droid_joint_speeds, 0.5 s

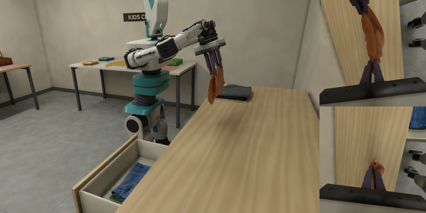R joints 107 28 -79 102 91 -100 -14, 477 -91 1148, 31 0 -95, -95 3 -31, 8. L joints 108 28 -81 102 -88 99 -17, 478 89 1147, 30 0 -95, -95 3 -30, 8. Torso joints 402. Base. Camera 740 -1341 1436, -41 84 -36, 91 42 -3

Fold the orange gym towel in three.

[-0.07, 0.05, 0.01, 0.25, 0.12, 0.00, 0.20, 0.95, -0.06, 0.07, 0.01, 0.24, 0.12, 0.02, 0.19, 0.95, 0.001, 0.000, 0.000, 0.000]
